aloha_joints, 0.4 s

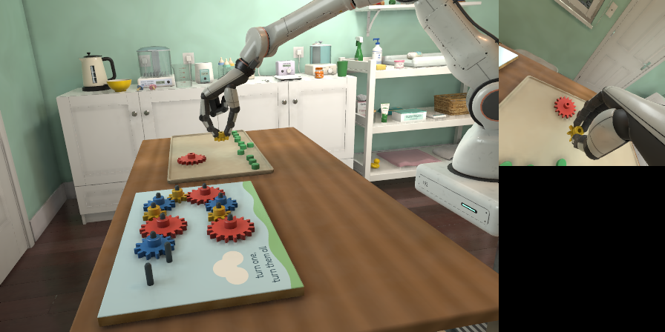R joints 36 30 83 13 39 -45, 691 -367 89, 1 0 -100, 96 -27 1, 13, tips 21 48 176, 34 83 178, 9 82 178, -14 58 83, -30 58 75. Torso joints 358. Base. Camera 798 786 348, -16 -94 -31, -98 18 -5
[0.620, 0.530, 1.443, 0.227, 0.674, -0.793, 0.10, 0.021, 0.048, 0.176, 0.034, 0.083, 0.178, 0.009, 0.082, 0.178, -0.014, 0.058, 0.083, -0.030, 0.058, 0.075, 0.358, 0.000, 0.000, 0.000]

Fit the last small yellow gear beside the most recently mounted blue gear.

[0.478, 0.449, 1.518, 0.139, 0.654, -0.640, 0.00, 0.022, 0.062, 0.172, 0.033, 0.076, 0.176, 0.008, 0.075, 0.175, -0.014, 0.060, 0.079, -0.030, 0.059, 0.072, 0.358, 0.000, 0.000, 0.000]
